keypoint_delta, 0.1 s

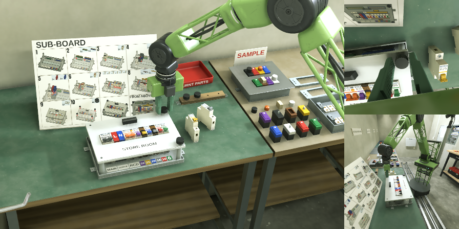R 28 1084 1414, 0 100 0, 90 0 43, 31. Base. Camera 1165, 3 61 79, 100 -5 0

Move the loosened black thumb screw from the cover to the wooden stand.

R500500500495500517505500483 B500500500
